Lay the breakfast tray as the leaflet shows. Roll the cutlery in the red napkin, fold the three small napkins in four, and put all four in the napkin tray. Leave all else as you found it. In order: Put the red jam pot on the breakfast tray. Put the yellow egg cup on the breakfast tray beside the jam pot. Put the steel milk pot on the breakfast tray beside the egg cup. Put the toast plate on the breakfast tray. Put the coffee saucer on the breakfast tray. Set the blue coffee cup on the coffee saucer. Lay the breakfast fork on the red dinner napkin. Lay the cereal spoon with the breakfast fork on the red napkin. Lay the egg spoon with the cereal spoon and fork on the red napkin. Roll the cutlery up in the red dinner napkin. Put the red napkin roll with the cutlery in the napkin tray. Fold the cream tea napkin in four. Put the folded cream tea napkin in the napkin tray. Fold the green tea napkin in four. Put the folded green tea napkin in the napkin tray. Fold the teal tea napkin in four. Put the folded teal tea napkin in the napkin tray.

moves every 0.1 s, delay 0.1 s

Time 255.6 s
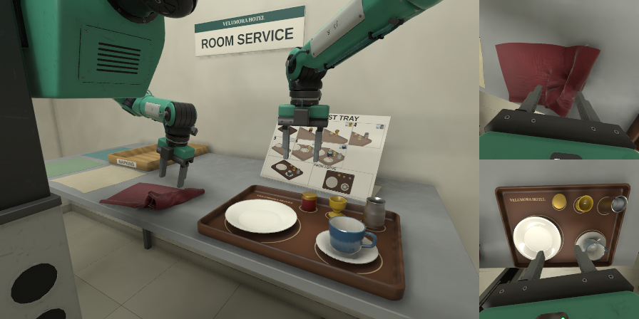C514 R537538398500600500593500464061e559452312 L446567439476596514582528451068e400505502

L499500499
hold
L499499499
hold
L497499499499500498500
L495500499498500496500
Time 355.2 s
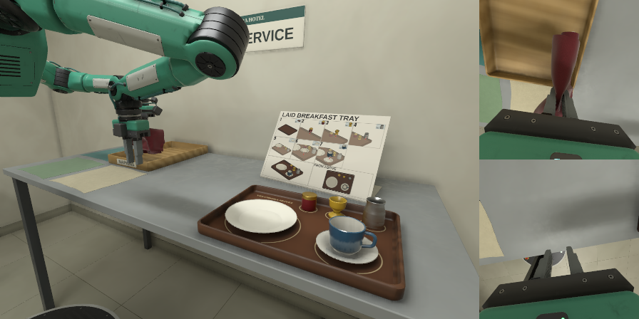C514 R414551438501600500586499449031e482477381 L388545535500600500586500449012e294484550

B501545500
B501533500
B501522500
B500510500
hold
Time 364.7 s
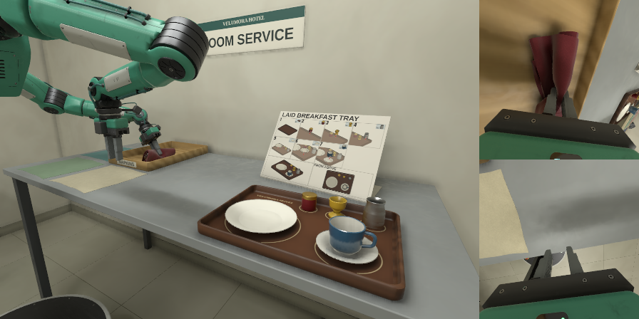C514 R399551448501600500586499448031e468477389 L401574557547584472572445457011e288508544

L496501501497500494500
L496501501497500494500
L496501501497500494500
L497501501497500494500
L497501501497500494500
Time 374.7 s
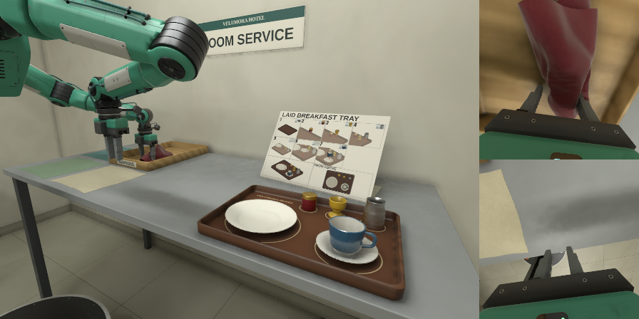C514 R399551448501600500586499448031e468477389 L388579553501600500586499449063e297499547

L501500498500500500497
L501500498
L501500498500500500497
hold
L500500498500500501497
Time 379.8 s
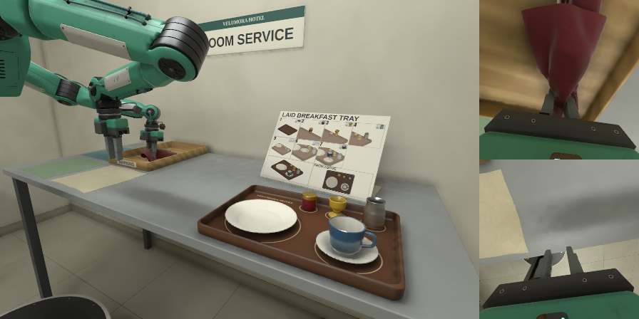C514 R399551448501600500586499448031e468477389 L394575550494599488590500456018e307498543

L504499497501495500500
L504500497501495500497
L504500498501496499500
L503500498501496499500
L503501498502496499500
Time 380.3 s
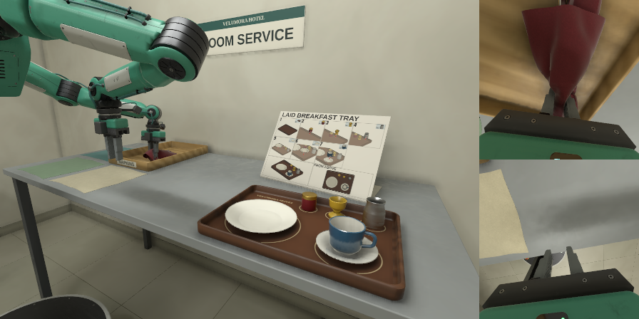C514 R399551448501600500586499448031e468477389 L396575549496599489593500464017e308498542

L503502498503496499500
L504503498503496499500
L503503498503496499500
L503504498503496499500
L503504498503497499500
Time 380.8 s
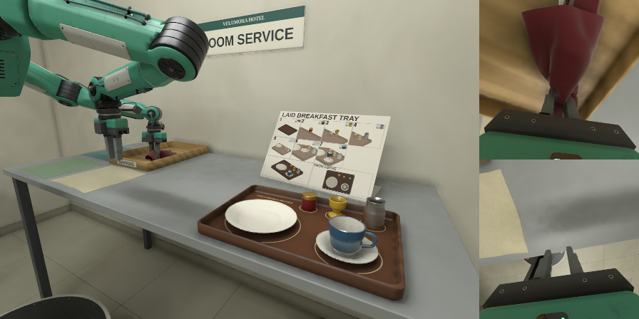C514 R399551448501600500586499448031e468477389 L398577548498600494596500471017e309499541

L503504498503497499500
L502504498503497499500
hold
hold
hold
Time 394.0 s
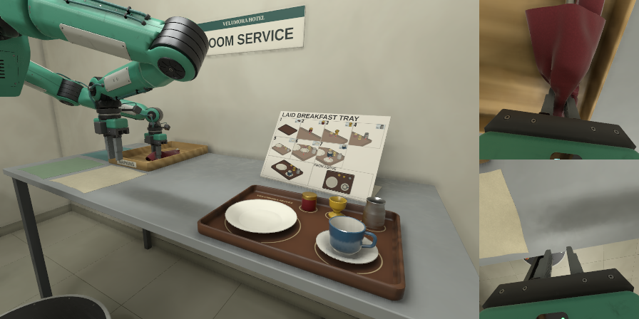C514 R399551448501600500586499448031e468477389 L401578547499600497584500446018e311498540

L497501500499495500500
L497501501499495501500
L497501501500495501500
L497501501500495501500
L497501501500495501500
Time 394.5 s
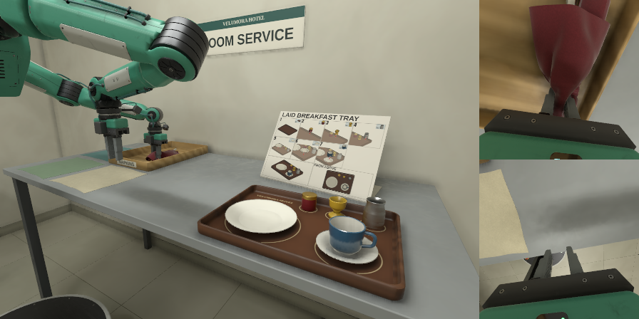C514 R399551448501600500586499448031e468477389 L400578547499600496589499455018e311498540

L497501501500495501500
L497501501500495500500
L497501501499495500500
L497501501498496501500
L497500501497496502500
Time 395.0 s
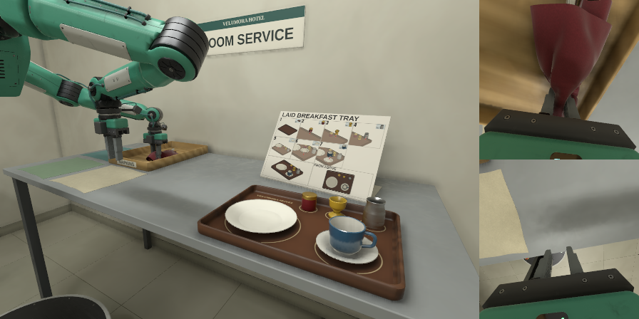C514 R399551448501600500586499448031e468477389 L400578547499600494592499462017e311498540

L497500500497496502500
L497501501497496501500
L497501500497497501500
L496501500497497502500
L497501500497497502500
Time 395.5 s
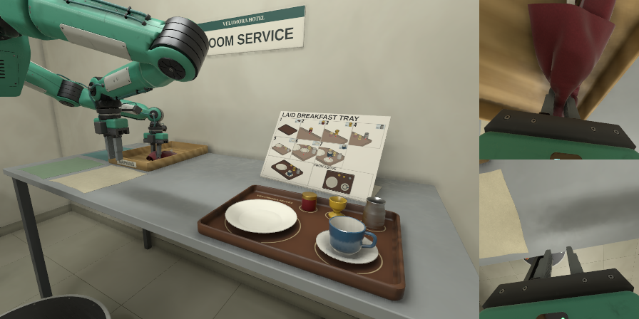C514 R399551448501600500586499448031e468477389 L400578548497599488595499467017e312499539

L497501501497496501500
L497501501497496501500
L497501501496497502500
L497501500496498502500
L497501500496498502500
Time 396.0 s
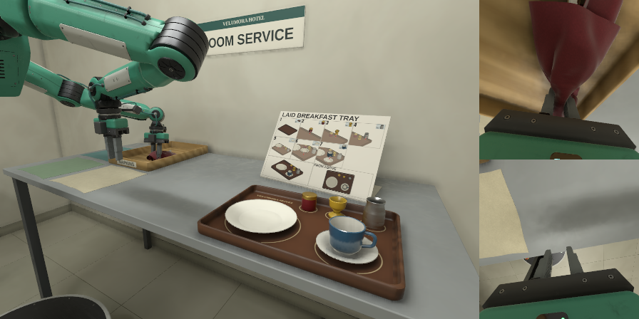C514 R399551448501600500586499448031e468477389 L400578548496598481596499473017e314499538

L497502500495498502500
L497502500495499502500
L496502500496499501500
L496502501496498501500
L496502501496498502500
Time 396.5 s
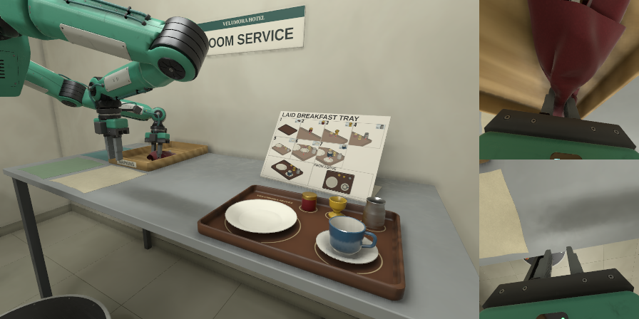C514 R399551448501600500586499448031e468477389 L399577548495596474597499475018e316499537

L497502500497499502500
hold
hold
hold
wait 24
L497502500500500501516
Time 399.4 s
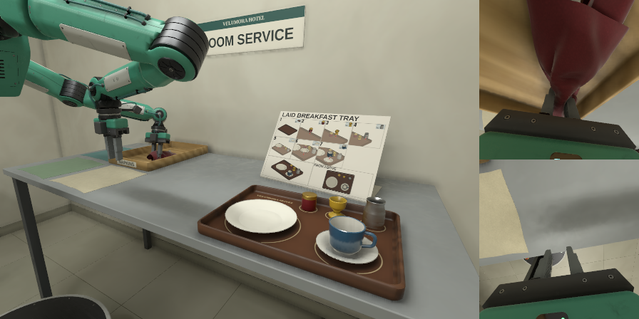C514 R399551448501600500586499448031e468477389 L399577548494596472597499476018e317499536

hold
hold
hold
hold
hold
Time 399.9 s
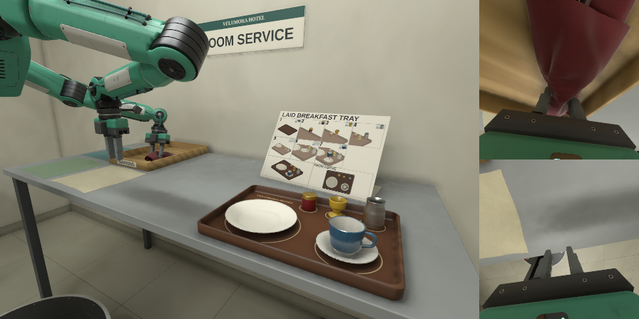C514 R399551448501600500586499448031e468477389 L399578548493596472597500476034e317499536

hold
hold
L498498500
L499493501
L499488502
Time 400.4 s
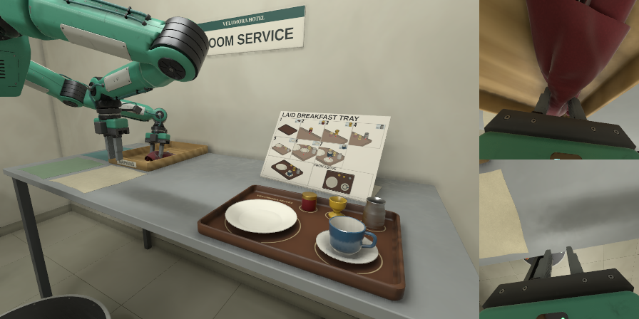C514 R399551448501600500586499448031e468477389 L399577548493596472597500476034e317498536

L500484503
L499484503500500500503
L499484504
L499485504500500499504
L499485505502501499500
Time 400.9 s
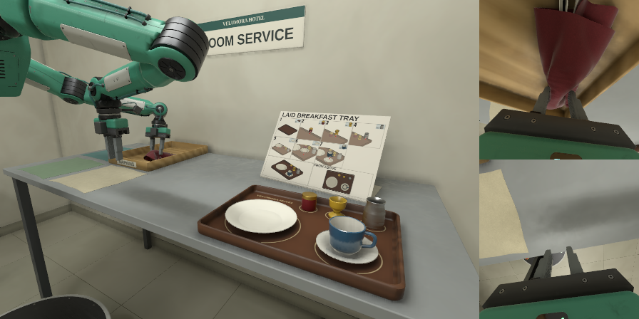C514 R399551448501600500586499448031e468477389 L400570551493596472597500476041e316495539

L499485506505502498508
L499483508508504497500
L498482511510504497508
L498482512510504497500
L498483512510504497506
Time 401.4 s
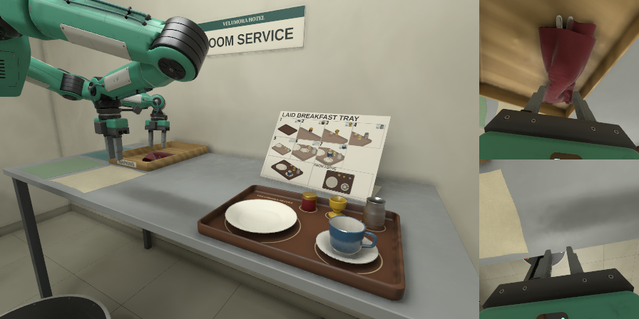C514 R399551448501600500586499448031e468477389 L400562555496599486596499470057e311491545

L499483510509504497500
L499484509508504498503
L499488507506503498500
L499491505505502498500
L498495502
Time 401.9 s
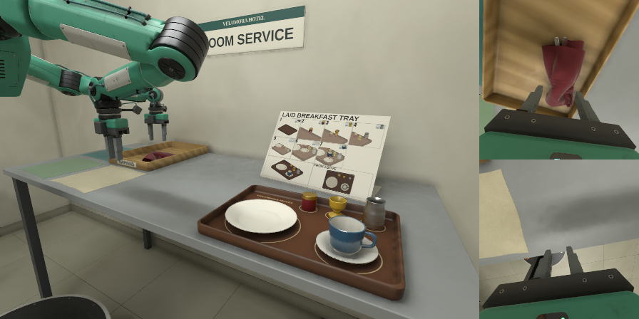C514 R399551448501600500586499448031e468477389 L400555560500600499593499464066e308487548

hold
hold
hold
hold
L498508500500498500497
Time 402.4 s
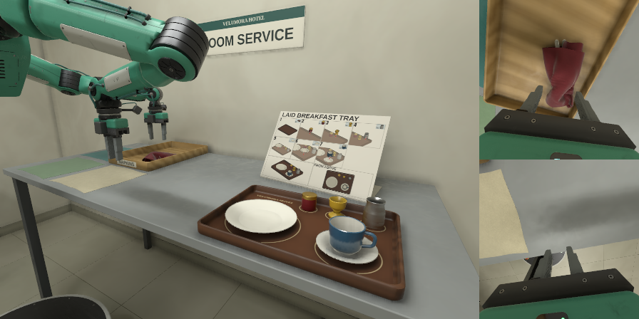C514 R399551448501600500586499448031e468477389 L400554560500600500593500464066e307486549

L498517500500497500493
L498524499500496500500
L498525500500495500497
L498526500500495500500
L498525500500495500500
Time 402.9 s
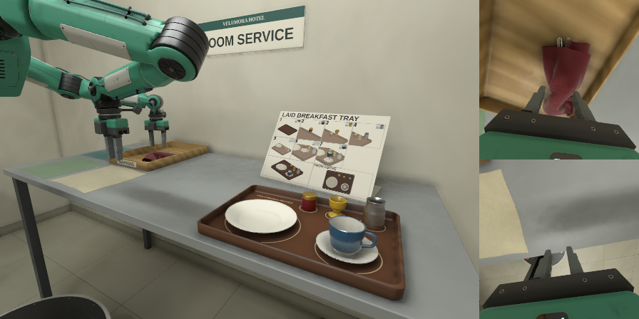C514 R399551448501600500586499448031e468477389 L399568560500600500596500472056e309492545

L499520499501496500500
L499516499501497500500
L499512500
L498510500500499499497
L498509499
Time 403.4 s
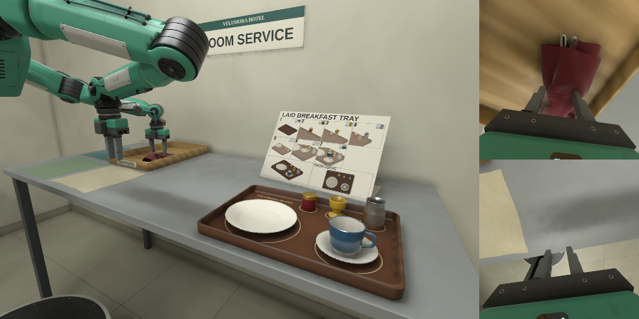C514 R399551448501600500586499448031e468477389 L400575560500600500597500476056e311495542

L498509500
L499509500
L499509499
hold
L498501500
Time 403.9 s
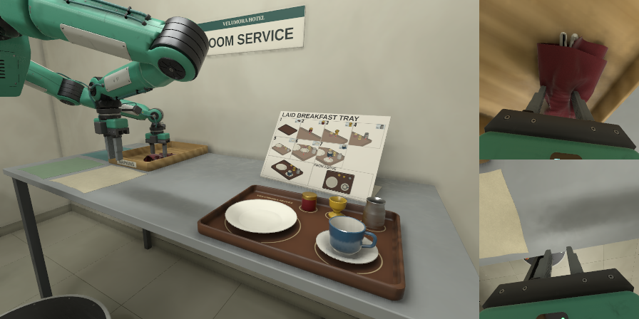C514 R399551448501600500586499448031e468477389 L400580560501600500597499476053e312497541

hold
hold
L498500500500500500496
hold
L498500499500500500496
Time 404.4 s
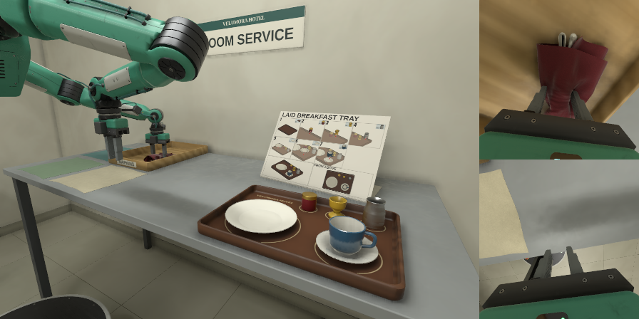C514 R399551448501600500586499448031e468477389 L399580560501600500597499476049e312497541

hold
L499499499500500500497
L499499500
L499499500500500500496
hold
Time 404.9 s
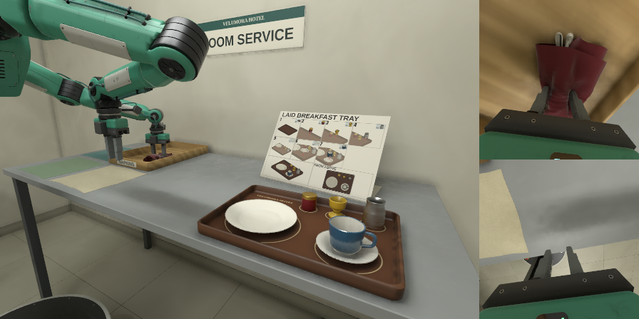C514 R399551448501600500586499448031e468477389 L400580560501600500597499476039e312497540

L498499499500500500496
hold
hold
L499500500500500500496
hold
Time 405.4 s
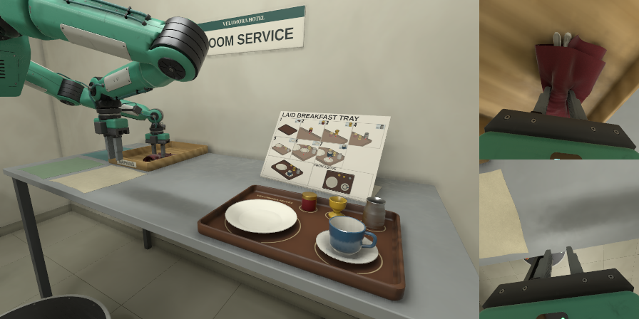C514 R399551448501600500586499448031e468477389 L400580560501600500597499476031e312497540

L498499499500500500496
L498499499
L498499500500500500497
hold
hold
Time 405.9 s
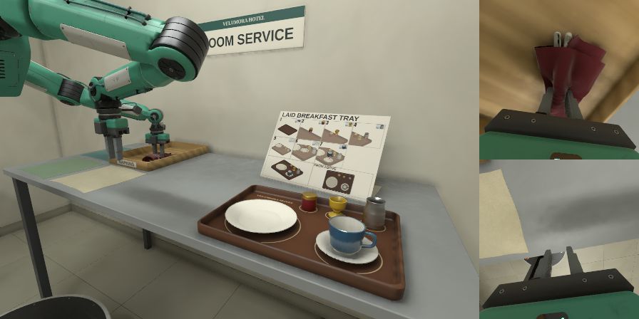C514 R399551448501600500586499448031e468477389 L399580560501600500597499476025e312497541

L499499499501501500496
hold
L499499500500500500496
hold
hold
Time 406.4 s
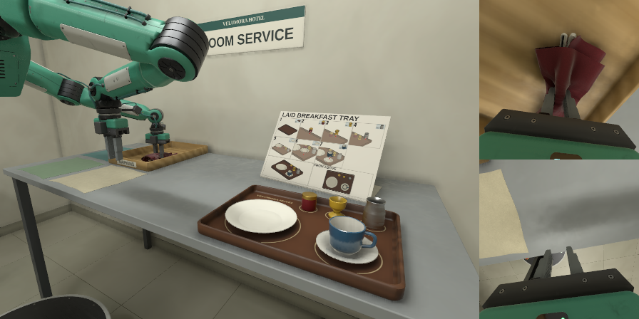C514 R399551448501600500586499448031e468477389 L400580561500600500597500476018e312497540

L498500499
L498500499500500500496
hold
L499499499500500500496
hold
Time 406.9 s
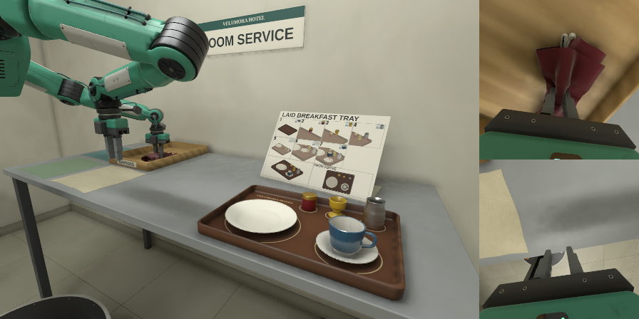C514 R399551448501600500586499448031e468477389 L400580560500600500597500476014e312497540

hold
L498500500500500500496
hold
L498500499500500500505
hold
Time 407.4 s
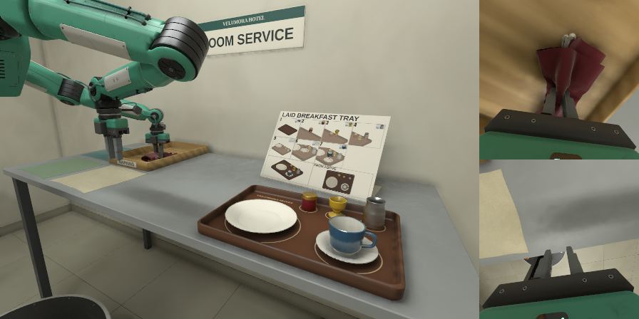C514 R399551448501600500586499448031e468477389 L400580560500600500597500476013e312497541

hold
hold
hold
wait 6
L498493500500502500500
L498486501500503500500
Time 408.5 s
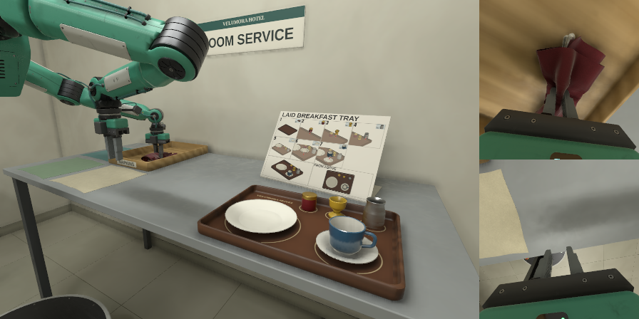C514 R399551448501600500586499448031e468477389 L399579560500600500597500475013e311497541

L498482502500504500500
L497481501500504500500
L496481501500504500500
L496482503500504500505
L494483505500505500500
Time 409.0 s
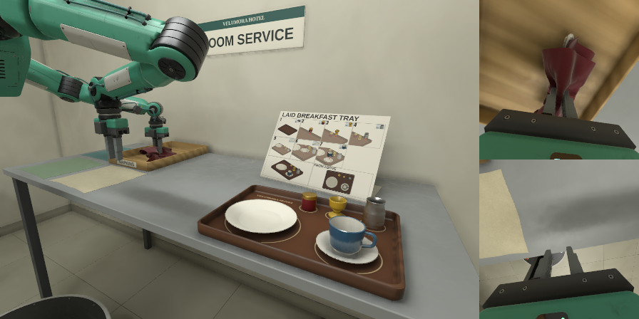C514 R399551448501600500586499448031e468477389 L398570562500600500595500468012e309493545

L493484506499506500500
L491484507499508500500
L489485509500509500500
L488485511500509500500
L488486510500509500500
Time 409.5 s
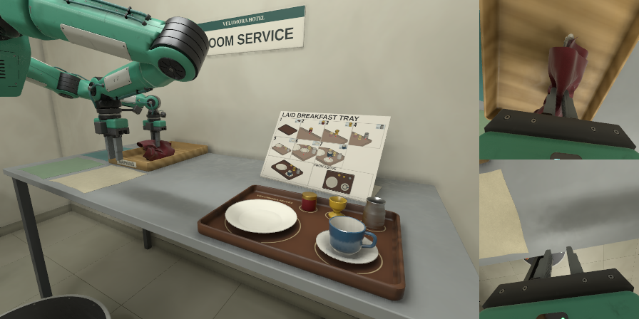C514 R399551448501600500586499448031e468477389 L394563566500600500589500455012e304489549

L488486511500509499500
L488486510500509499500
L488486511500509500500
L489487509500509500500
L490490507500507500500
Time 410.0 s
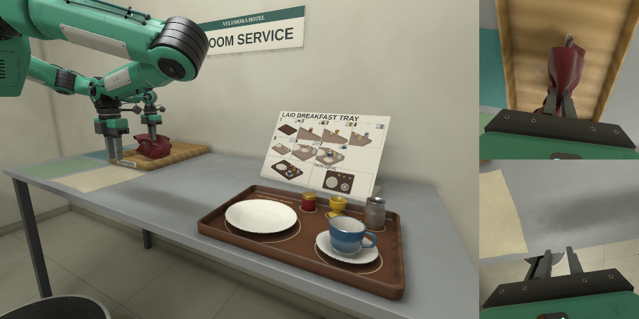C514 R399551448501600500586499448031e468477389 L388556572500600500580500440011e298485553

L493492505500505500500
L496495503
L497497501500501500505
hold
hold
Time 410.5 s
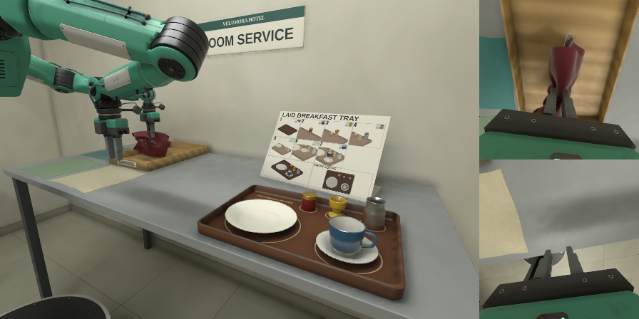C514 R399551448501600500586499448031e468477389 L387554574500600500578500437010e296484554

L499499499500500500505
hold
hold
hold
hold
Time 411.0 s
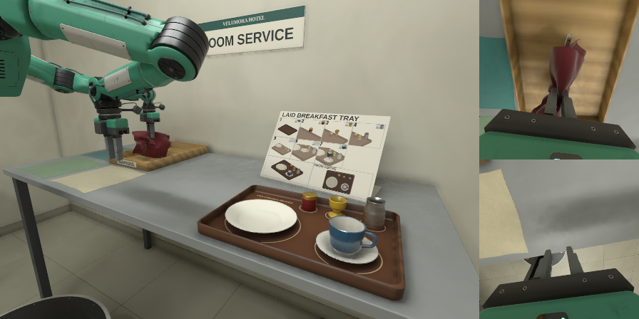C514 R399551448501600500586499448031e468477389 L387554573500600500578500437009e297484554

hold
hold
L492499504502500501500
L486500509505500503500
L481500513508500504500
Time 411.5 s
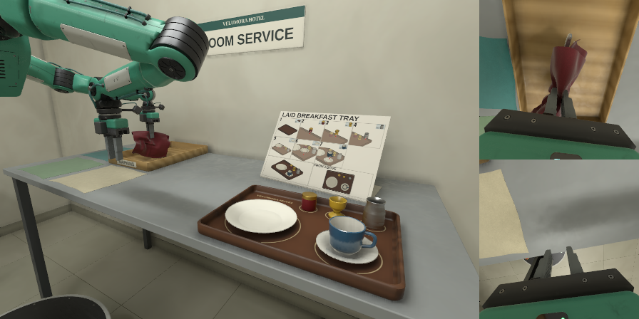C514 R399551448501600500586499448031e468477389 L385555575498600503578503437009e295483555

L479501514509501504500
L481502513509501504500
L486504510508500503500
L493506504505500502500
L499509499
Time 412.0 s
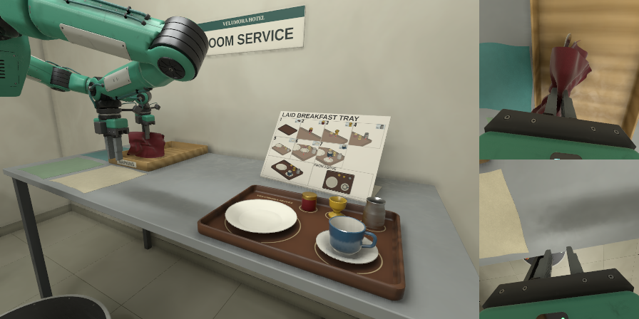C514 R399551448501600500586499448031e468477389 L378557581493598517577517438009e291482556

L504512494
L507514492
L510514490
L511512490
L511511490
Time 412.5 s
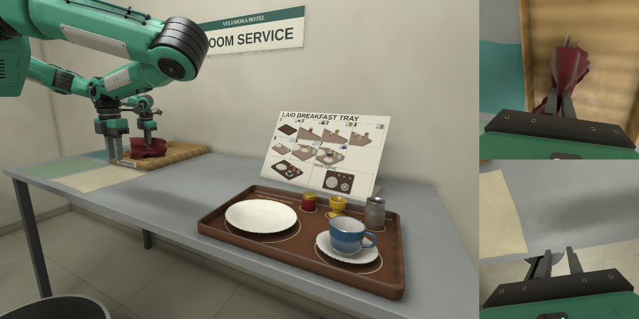C514 R399551448501600500586499448031e468477389 L382564578492598517577517438009e297486553

L512510489499500499500
L513508488499500498500
L514507487498500498500
L514506487498500498500
L515506487498500497500
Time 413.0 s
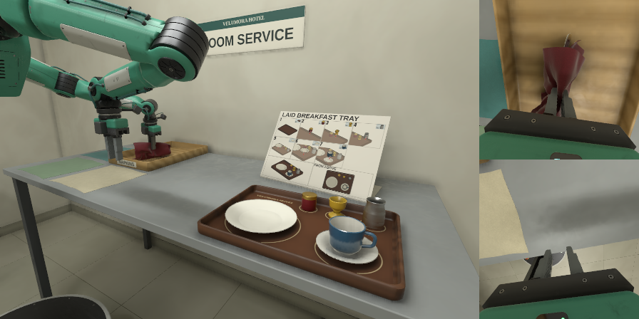C514 R399551448501600500586499448031e468477389 L390570571495599515577513438009e303490549

L514505487
L513505487499500497500
L513504488498500496500
L513503488496500495500
L513502488495500495500
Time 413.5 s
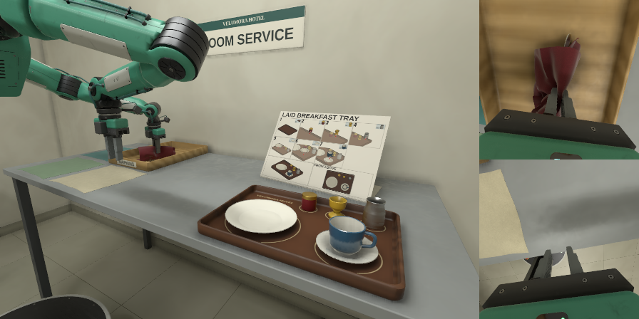C514 R399551448501600500586499448031e468477389 L397573565501599511578506437009e308492546

L513501488495500494500
L513501488496500494500
L513501487496500494500
L513501488496500494500
L513501489496500494500
